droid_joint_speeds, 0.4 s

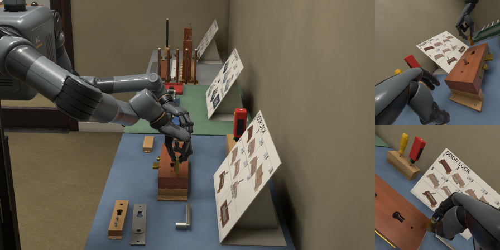R joints 62 49 -92 111 24 -63 94, 553 -48 148, 0 0 -100, 100 7 0, 7, tips 16 34 124, 25 59 125, 6 56 125, -14 43 57. L joints 0 28 4 95 73 -59 -47, 548 292 89, 17 -31 -93, -76 56 -33, 64, tips 17 -6 124, 27 -87 125, 6 -87 124, -13 -40 67. Torso joints 798. Base. Camera 586 -1481 826, 0 93 -37, 100 1 3

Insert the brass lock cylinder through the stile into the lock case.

[0.05, -0.48, -0.02, -0.22, 0.00, -0.18, 0.07, 1.00, 0.000, 0.000, 0.000, 0.000, 0.000, 0.000, 0.000, 0.000, 0.000, 0.000, 0.000, 0.000, 0.00, 0.00, 0.00, 0.00, 0.00, 0.00, 0.00, 0.33, 0.000, 0.000, 0.000, 0.000, 0.000, 0.000, 0.000, 0.000, 0.000, 0.000, 0.000, 0.000, 0.002, 0.000, 0.000, 0.000]
